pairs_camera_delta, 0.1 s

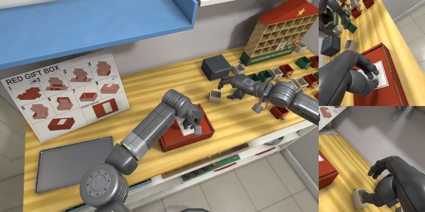R 289 -63 827, -30 26 92, -62 -79 2, 40, tips 15 19 125, 23 74 125, 7 74 125, -10 40 66, -22 39 59. L 120 82 773, -14 60 79, -84 34 -41, 6, tips 14 -35 124, 25 -57 126, 6 -56 126, -10 -41 62, -22 -40 56. Base. Camera 795, 2 -56 -83

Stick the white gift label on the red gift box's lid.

R: position x=+0 y=+1 z=-1 rotation rx=+0.0 ry=+0.0 rz=+0.0 grip=-1 thumb thumb_x=+0 thumb_y=-1 thumb_z=+0 ring ring_x=+0 ring_y=+0 ring_z=+0 little little_x=+0 little_y=+0 little_z=+0 | L: position x=-42 y=-1 z=-24 rotation rx=+1.6 ry=-0.8 rz=-2.8 grip=+32 thumb thumb_x=+0 thumb_y=+17 thumb_z=+1 index index_x=-1 index_y=-16 index_z=+0 middle middle_x=+0 middle_y=-16 middle_z=-1 ring ring_x=+0 ring_y=+2 ring_z=+2 little little_x=+0 little_y=+0 little_z=+1 | base forward=+0 left=+0 turn_left=+0.0
